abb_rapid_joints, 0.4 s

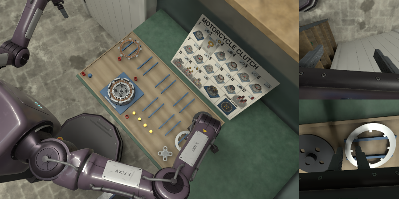R joints 90 71 -123 76 -57 7 18, 430 -524 26, 0 0 -100, -98 18 0, 27. L joints 25 12 8 86 18 -113 -59, 545 369 127, 0 1 -100, 50 87 1, 110. Torso joints 834. Base. Camera 221 -412 1056, 21 15 -97, 60 -80 1
T_ROB_R: MoveAbsJ [89.6,71.2,-123.3,76.3,-57.0,7.3,17.6], vmax, fine, tool0;
T_ROB_R: g_MoveTo 26.5;
T_ROB_L: MoveAbsJ [25.3,11.9,7.7,85.6,18.2,-113.3,-59.0], vmax, fine, tool0;
T_ROB_L: g_MoveTo 110.0;
Set_torso [833.8];
Set_base [0.0,0.0,0.0];

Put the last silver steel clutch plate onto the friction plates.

T_ROB_R: MoveAbsJ [89.5,71.5,-123.2,76.3,-56.6,7.6,17.4], vmax, fine, tool0;
T_ROB_R: g_MoveTo 0.0;
Set_base [0.2,-0.1,0.0];
